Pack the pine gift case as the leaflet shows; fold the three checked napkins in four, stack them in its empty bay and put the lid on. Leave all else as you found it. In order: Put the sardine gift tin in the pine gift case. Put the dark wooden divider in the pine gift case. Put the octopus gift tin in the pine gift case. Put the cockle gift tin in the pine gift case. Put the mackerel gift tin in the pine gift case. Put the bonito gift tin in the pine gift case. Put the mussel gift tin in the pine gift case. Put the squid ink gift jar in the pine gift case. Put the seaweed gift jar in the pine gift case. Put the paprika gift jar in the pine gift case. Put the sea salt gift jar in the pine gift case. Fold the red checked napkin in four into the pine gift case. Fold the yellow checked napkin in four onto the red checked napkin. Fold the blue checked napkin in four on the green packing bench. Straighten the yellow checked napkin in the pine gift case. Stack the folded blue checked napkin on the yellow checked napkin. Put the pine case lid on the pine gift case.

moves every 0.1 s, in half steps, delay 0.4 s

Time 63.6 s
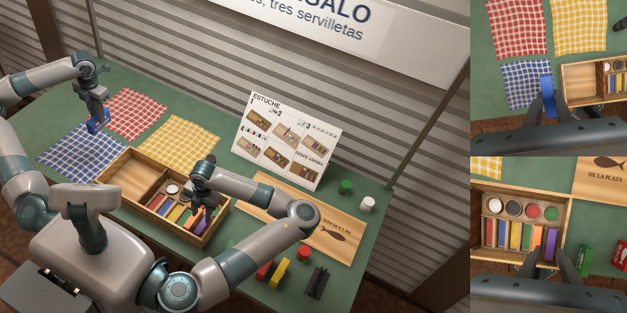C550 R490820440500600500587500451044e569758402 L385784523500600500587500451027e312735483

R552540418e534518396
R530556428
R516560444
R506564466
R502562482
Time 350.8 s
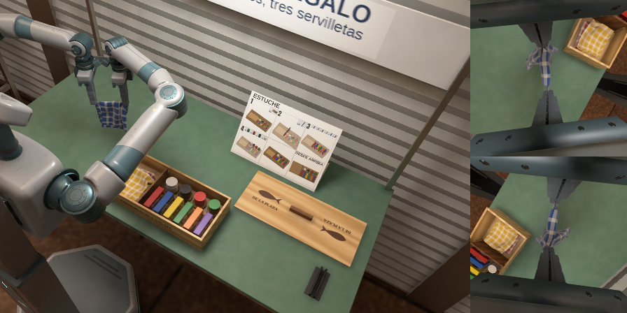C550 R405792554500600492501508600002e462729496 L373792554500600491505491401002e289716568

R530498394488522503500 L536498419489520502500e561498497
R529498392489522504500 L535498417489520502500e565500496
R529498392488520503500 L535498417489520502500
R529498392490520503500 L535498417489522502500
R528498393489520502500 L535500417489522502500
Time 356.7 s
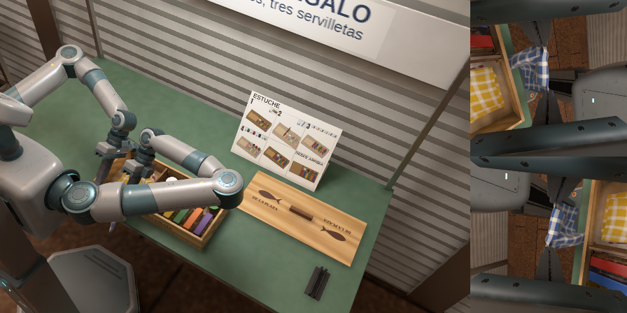C550 R421808442464575445543566562002e509750424 L393808460464575445461434436002e359742557

R489514548514496492500 L487512545512498493500
R492514549514498492500 L490514546512496493500
R496514549512496493500 L493514544512496493500
R500514547512496493500 L498514543512496493500
R503512545512496493500 L500512539512496493500
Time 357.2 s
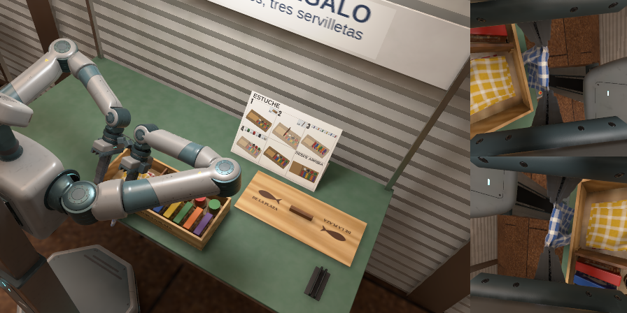C550 R419813452470582452545557569002e507749434 L391813469470582452459443429002e354738560

R506512541510496494500 L503512537512496493500
R506510534509496495500 L503510528509496495500
R503506524507498496500 L502508522507498496500
R501504513 L500504512503498498500
hold
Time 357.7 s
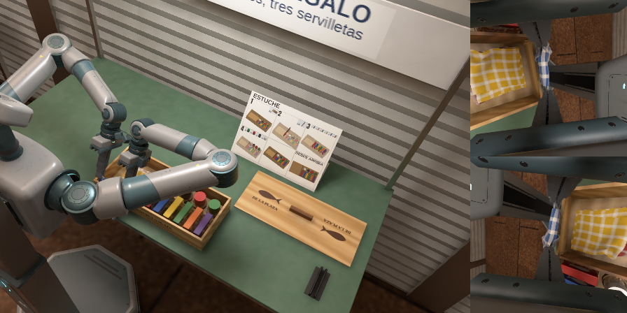C550 R419816462475587458546549574002e505748442 L390816478475587458459451423002e348734562

L498500501
R497498499
hold
hold
hold
R500500504 L499500503502500499500
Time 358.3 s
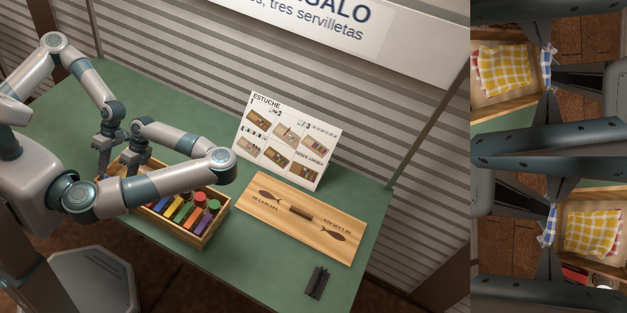C550 R420818466477589461546545577002e504748445 L391817482477589461459455421002e346733563

R503504510503500498500 L502504508503500498500
R507508517505500497500 L507508517505500497500
R511512523508500493500 L512512525507500496500e501492497
R516516530509500492500 L517516532510500494500e501490497
R519520535510500494500 L520520537512500493500
R520524537512500493500 L520524537512500493500
R520526537512500493500 L519524535512500493500
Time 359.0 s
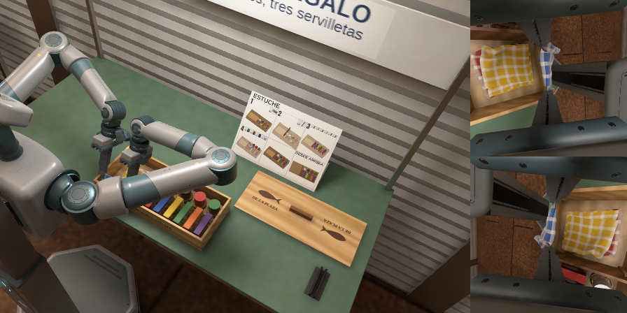C550 R420818467478590462546544577002e504748445 L392818483478590462459456420002e346733563

R520526534512500493500 L519526535512500493500
R518526534512500493500 L518526534512500493500
R519526533512500493500 L518526534512500493500
R518526534512500493500e497504506 L517528532512500493500
R517526532512500493500 L517528532512500493500
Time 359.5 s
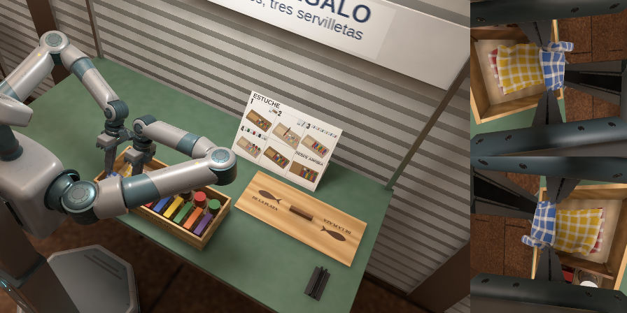C550 R424823474482593468548537580002e504750446 L396822490482593468457463418002e346732563

R516524530512500493500 L516526530510500494500
R515524529510500494500 L516522528509500492500e505500497
R515522526510500494500 L515520526509500492500
R512520525509500495500 L512520525510500494500
R512518525509500495500 L512520525510500494500
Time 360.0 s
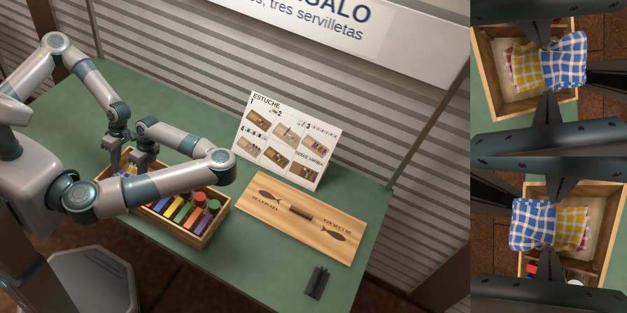C550 R428828481486596476549528582002e504751446 L400828497486596476456472415002e347733562

R512518525509500495500 L512520525509500495500
R512518525510500494500 L512518525509500495500
R511516523510500494500 L512516525509500495500
R511514523510500494500 L511514523510500494500
R511512523510500494500 L511512523512500493500
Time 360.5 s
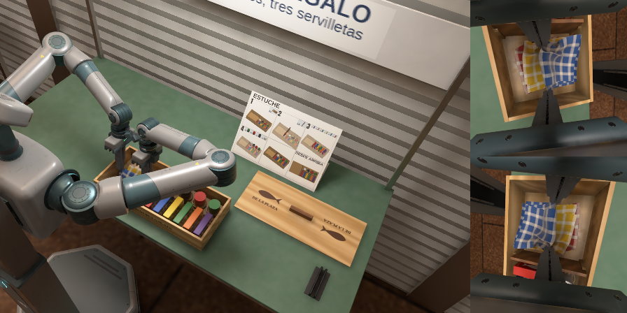C550 R432833487489598482550521584002e504753447 L403833503490598482455480413002e348732562

R512510525512500493500 L511510523512500493500
R511508523509500492500 L510508522510500494500
R508506518508500493500 L508506518509500495500
hold
R500500504503500498500 L501500506
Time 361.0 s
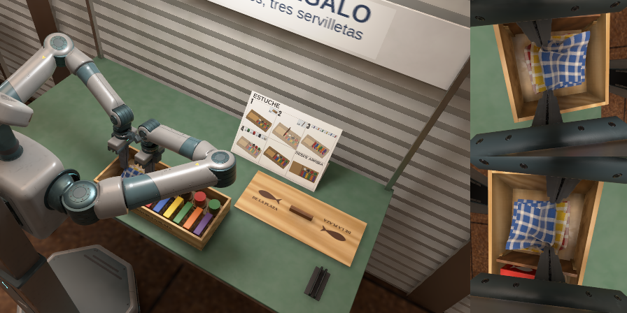C550 R434837492493599488551514585002e504755447 L406836508493599488454486412002e349733561

hold
hold
hold
R496494498 L496494498
R495488496 L495488496
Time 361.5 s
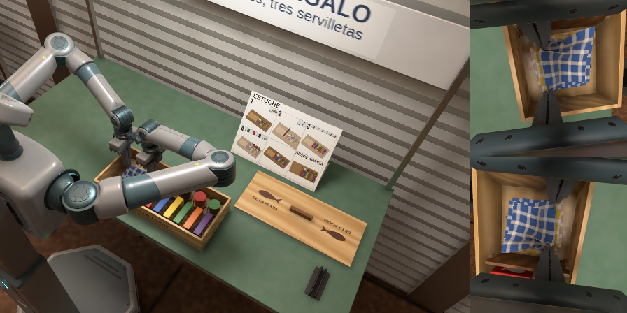C550 R437838496497600494551507586002e503755448 L408838512496600494454493412002e350732561

R495478491498500501500 L493478492498500501500e496484498
R493470488 L491472489
R490466487497500502500 L489466486497500502500
R489464486 L489464486
R490462487497500502500 L487462487497500502500
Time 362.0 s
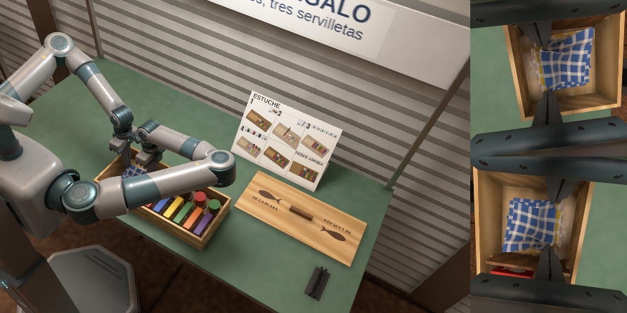C550 R436838496496600494551507586002e504755447 L408838512496600494454493412002e350732561

R490460487 L488462488497500502500
R489460486497500502500 L489460486495500503500
R488458484497500502500e498470497 L490458483
R487454482495500503500e496466498 L487454482495500503500
R486450480494500501500e500466496 L486450480
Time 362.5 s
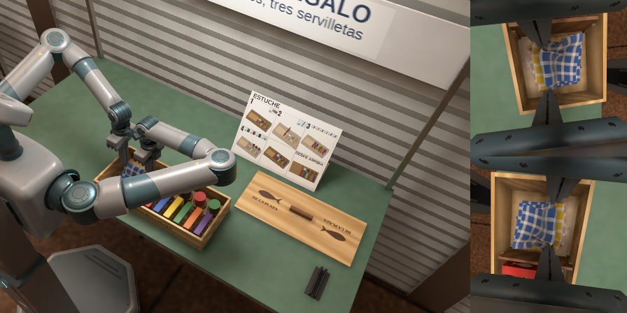C550 R435831493495600492551509586002e504752446 L406831509495600492454491412002e348727560

R486446480494500501500 L486446480495500503500
R486446480495500503500 L486446480495500503500
R486444480495500503500 L486444480495500503500
R487444482495500503500 L487444482495500503500e485474497
R489442486 L488442484e487470494
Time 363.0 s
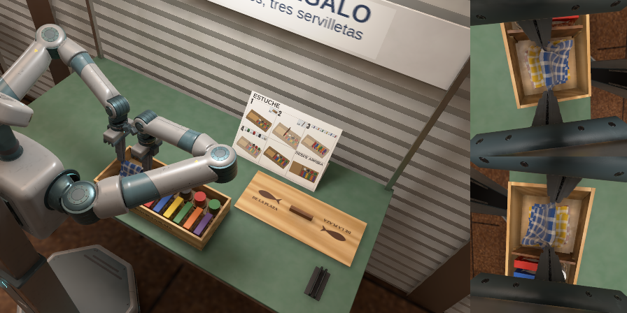C550 R434823490494599490551512585002e504746445 L405823506494599490454488412002e346723560

R490440487497500502500 L488440488497500502500e484470496
R492434491 L492436491e484472496
R492432495 L492434495e481472495
R495432499 L495434499e483472494
R495438499 L496436500e483472494
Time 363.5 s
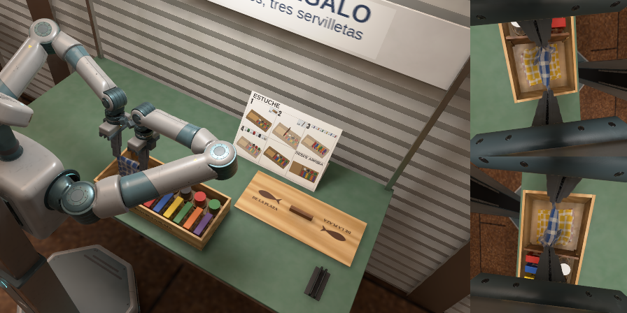C550 R431811486492599486551516585002e503740444 L403810502492599486454484413002e343717559

R495446499 L496444500e485476495
R496454500 L497454499
R497464499 L497466499
R497474499 L497476499
L497486499
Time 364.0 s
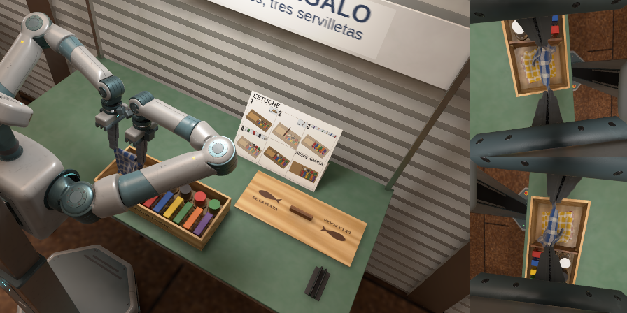C550 R431798485491599486551517585002e502732442 L402797502491599485454483413002e339711557

hold
L497496499
R497498499
hold
hold
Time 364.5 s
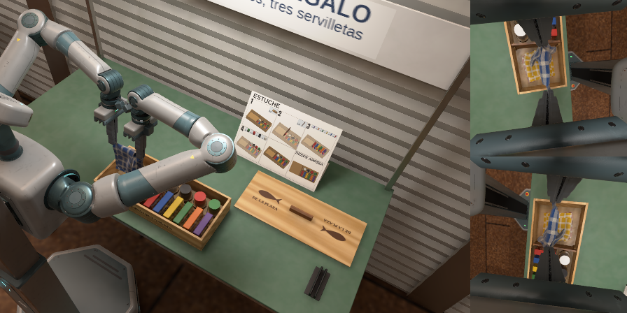C550 R431792485491599486551517585002e501728441 L402792502491599485454483413002e338707556

hold
hold
hold
hold
hold
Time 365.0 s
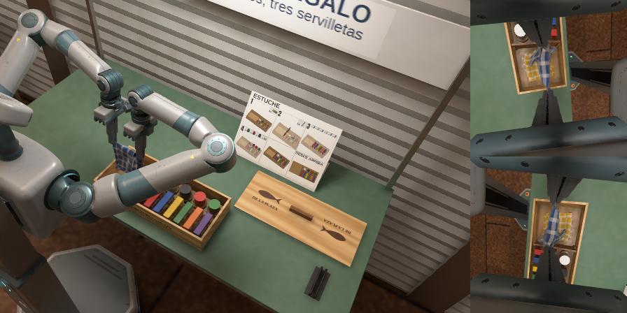C550 R431792485491599486551517585002e501728441 L402791502491598485454483413002e338707556

hold
R500498504 L500498504502500499500
R504498511502500496500 L504498511503500498500
R510496522504500495500 L510498522507500496500
R516496530509500495500 L516498530509500495500
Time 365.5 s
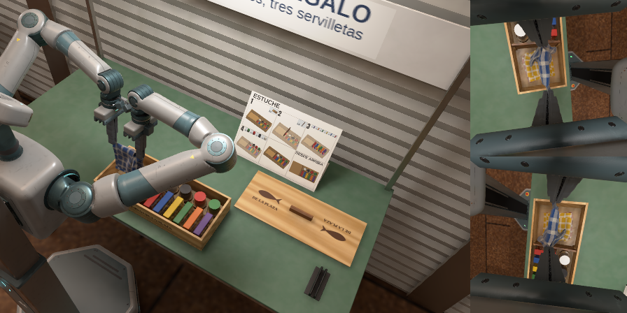C550 R431792485491599486551517585002e501728441 L402791502491599485454483413002e338707556

R523496542512500493500 L523498542512500493500
R529496553516500491500 L529496553516500491500e498492497
R536496565519500489500 L535496563519500489500e497488495
R541496573522500487500 L540496572521500485500e498488492
R543498577524500486500 L543496577523500484500e499490494
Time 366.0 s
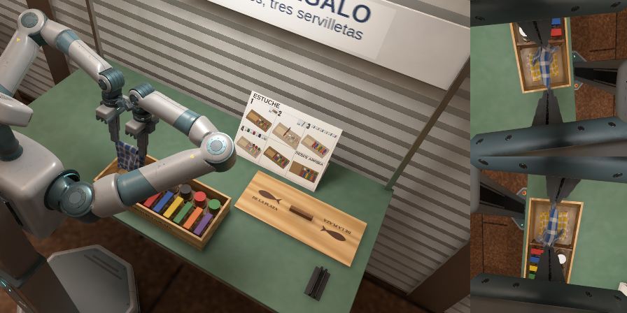C550 R433791489493599488551514585002e501728442 L404791506493599489454487412002e338707556

R546498578524500486500 L545498580524500486500e501494495
R544502574522500487500 L543500577522500487500e505498497
R541506569521500488500 L539508570521500488500e508502498
R537514562519500489500 L535516563519500489500
R532522558519500489500 L531524556517500490500
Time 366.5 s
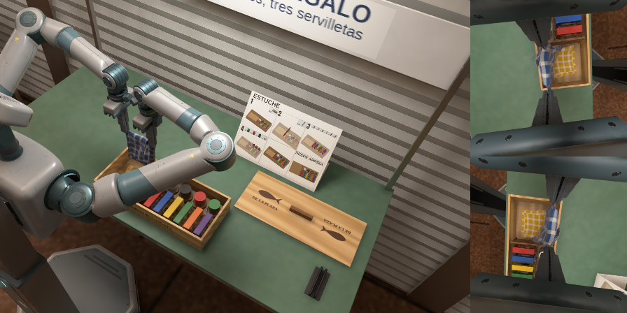C550 R441791503501600502551498586002e501729443 L412791519501600502454502411002e337705555

R528530551517500490500e502518508 L528530551516500491500
R525538546516500491500 L525536546514500492500
R519544535512500493500 L519544535512500493500
R510550522510500494500 L509550520510500494500
R498550504 L498552501
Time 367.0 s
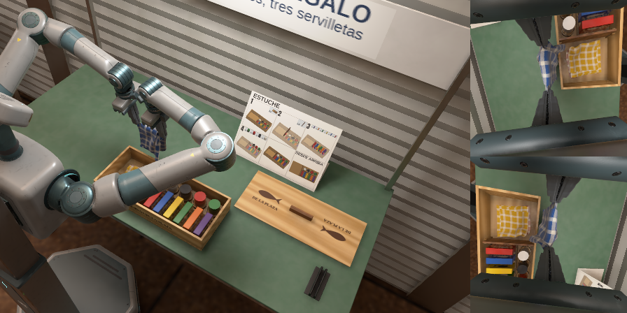C550 R449794517508598515551483585002e501731445 L420794533508598515454517413002e338705555

R489550486 L489550486e514518504
R482548473 L483546475e513516502
R479546468498500501500 L479544468e511516503
R476540463497500502500 L476540463496500500500e509516504
R473536458492500502500 L473536458493500504500e510518506
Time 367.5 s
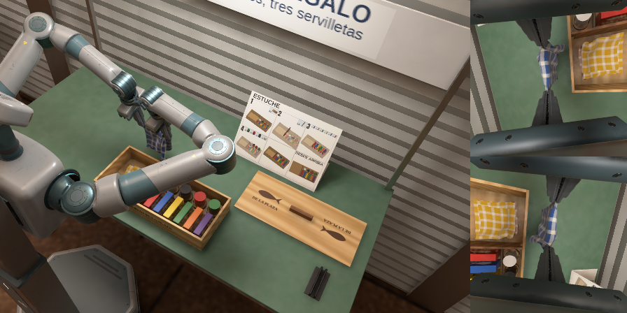C550 R452803523512597522550475583002e502736446 L423803539512597522455525414002e341709556

R470528453490500503500 L470532453491500505500e509518507
R468524449490500506500 L468526449490500506500e508518505
R467522448490500506500 L467522448490500506500
R467522448488500507500 L467520448488500507500
R467522448488500507500 L467522448488500507500
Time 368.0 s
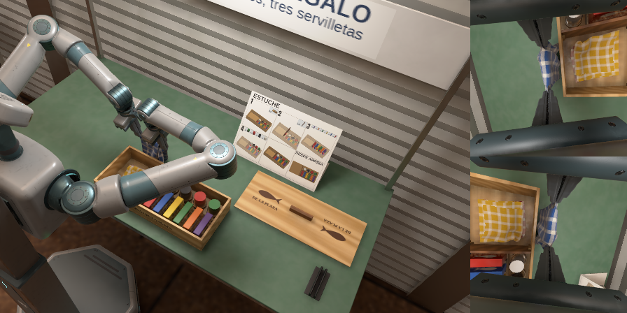C550 R449812516512597521550476583002e503741445 L420812533512597521455524414002e344712556

R468522449488500507500 L468522449488500507500
R470522453488500507500 L470522453488500507500
R472522456488500507500 L471522454488500507500
R475522457488500507500e502510499 L473522458488500507500
R474524460488500507500 L474524460488500507500
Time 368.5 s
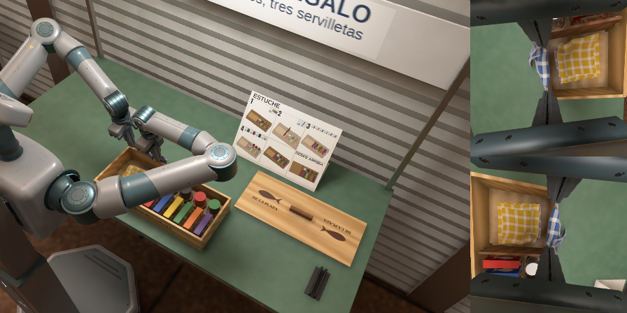C550 R443817506508599514551484585002e503743445 L414817522507599514454516413002e345715556

R475524461487500505500 L475526461487500505500e507524508
R475526461487500505500 L475526461487500505500
R475526461487500505500 L475526461486500508500
R475526461488500507500 L476526463486500508500
R477524465488500507500 L477524465488500507500
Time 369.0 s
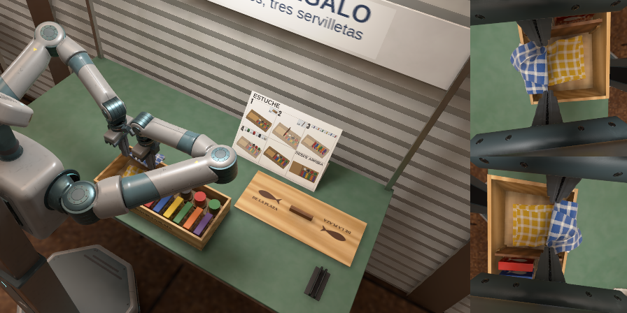C550 R437823496502600505551494586002e504745444 L408823512502600505454505412002e347719558

R478524467488500507500 L478524467490500506500
R479522468490500506500 L479522468490500506500
R480520470490500506500 L480520470490500506500
R483520471490500506500 L481520472490500506500
R483520471490500506500 L481520472490500506500
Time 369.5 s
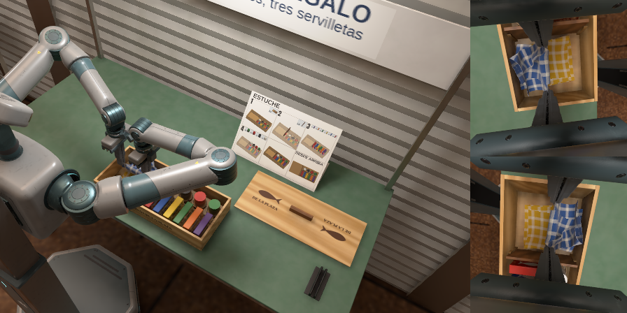C550 R433829489498600496551504586002e504749445 L404828505497600496454495412002e349724559

R483520471490500506500 L481520472490500506500
R481518472491500505500 L481518472489500504500
R482514473491500505500 L482516473490500503500
R482512473491500505500 L482512473491500505500e504518502
R482510473491500505500 L482510473493500504500
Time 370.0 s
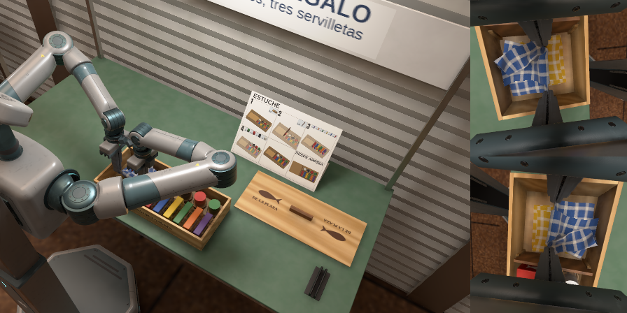C550 R430833483494599490551512585002e504753446 L401833500493599489454488412002e350730560

R482508473491500505500 L482508473493500504500
R483506475493500504500 L483506475493500504500
R486504480493500504500 L486506480493500504500
R490504487 L490502487
hold
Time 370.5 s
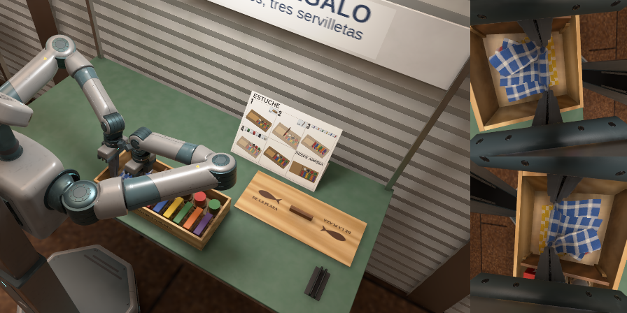C550 R427836478490598483550519584002e504757445 L398836494490598483455480413002e351735561

hold
L496500498
hold
hold
hold
